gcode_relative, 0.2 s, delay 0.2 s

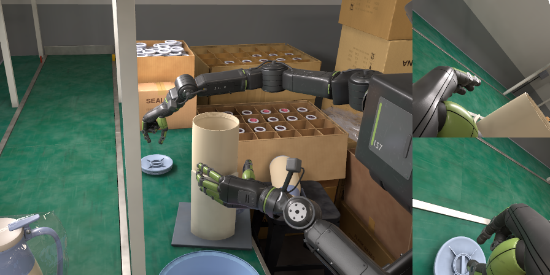R 605 -528 818, 0 0 -100, 92 -40 0, 14, tips 15 26 124, 15 67 125, 6 43 74, -10 40 66, -21 39 59. L 485 -64 966, 4 -100 -1, -100 -4 1, 96, tips 15 12 123, 21 -106 124, 4 -106 125, -13 -107 122, -28 -104 102. Camera 723 752 1449, -20 -88 -43, -98 21 3

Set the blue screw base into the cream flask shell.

T1 G91 G1 X2.4 Y-3.9 Z-6.5 A0.3 B-0.2 C-0.5 S13.8
